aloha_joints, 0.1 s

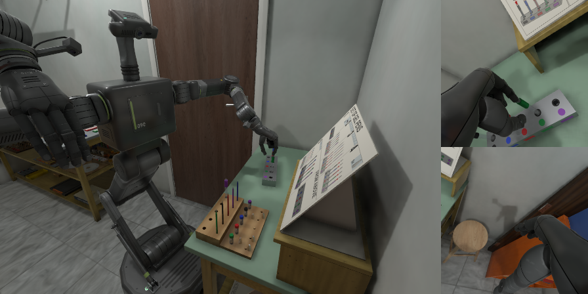R joints 109 80 -62 118 -90 98 -143, 367 -364 436, 0 0 -100, 100 0 0, 96, tips 15 -12 123, 21 106 124, 4 106 125, -13 107 122, -28 104 102. L joints 97 80 -114 123 36 -61 84, 437 381 142, 9 3 -100, -93 -36 -10, 13, tips 15 -27 125, 15 -66 126, 6 -44 74, -10 -41 66, -22 -39 60. Torso joints 296. Base. Camera 797 -464 589, -56 72 -42, 79 61 -2
[1.690, 1.389, -1.989, 2.138, 0.625, -1.062, 1.461, 0.13, 0.015, -0.027, 0.125, 0.015, -0.066, 0.126, 0.006, -0.044, 0.074, -0.010, -0.041, 0.066, -0.022, -0.039, 0.060, 1.895, 1.388, -1.091, 2.053, -1.566, 1.714, -2.491, 1.00, 0.015, -0.012, 0.123, 0.021, 0.106, 0.124, 0.004, 0.106, 0.125, -0.013, 0.107, 0.122, -0.028, 0.104, 0.102, 0.296, 0.000, 0.000, 0.000]

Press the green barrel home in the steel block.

[1.723, 1.404, -1.961, 2.154, 0.714, -1.100, 1.397, 0.14, 0.015, -0.027, 0.124, 0.015, -0.068, 0.127, 0.006, -0.044, 0.074, -0.010, -0.041, 0.066, -0.021, -0.039, 0.060, 1.898, 1.388, -1.089, 2.052, -1.564, 1.717, -2.491, 1.00, 0.015, -0.012, 0.123, 0.021, 0.106, 0.124, 0.004, 0.106, 0.125, -0.013, 0.107, 0.122, -0.028, 0.104, 0.102, 0.296, 0.000, 0.000, 0.000]
